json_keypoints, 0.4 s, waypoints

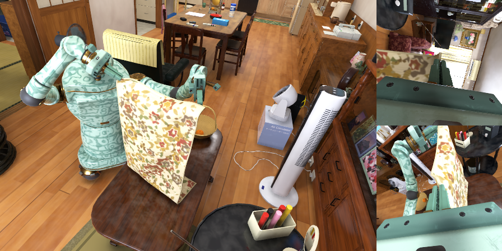R 591 64 1138, 45 73 -51, 72 -64 -28, 3. L 842 328 1110, 90 -41 -13, 9 -13 99, 3. Camera 1501 -81 1598, -69 38 -62, 42 90 9
{"right": {"points": [536.6, -23.1, 1199.3, 582.6, 71.8, 1141.0, 599.0, 57.2, 1134.6]}, "left": {"points": [734.1, 377.5, 1125.9, 843.1, 326.3, 1121.4, 841.0, 329.2, 1098.2]}}

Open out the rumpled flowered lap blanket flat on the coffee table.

{"right": {"points": [504.1, 14.5, 1229.3, 540.7, 125.2, 1198.9, 556.4, 116.0, 1190.8]}, "left": {"points": [683.9, 439.6, 1174.5, 794.4, 391.9, 1178.7, 793.1, 391.3, 1158.8]}}
